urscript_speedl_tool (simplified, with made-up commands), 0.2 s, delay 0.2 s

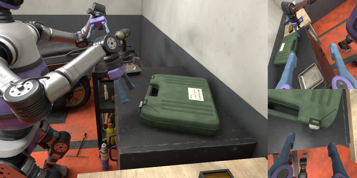R -16 385 684, 40 91 -9, -21 0 -98, 100. L -185 243 1061, 11 55 -83, -97 26 4, 100. Camera 485, 1 47 88, 100 -2 0

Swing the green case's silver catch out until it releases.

right: speedl(in_tool([0.032, -0.003, 0.104, 0.00, 0.00, 0.00]), a=5)
right: rq_move(102)
left: speedl(in_tool([0.000, 0.000, 0.000, 0.00, 0.00, 0.00]), a=5)
left: rq_move(0)
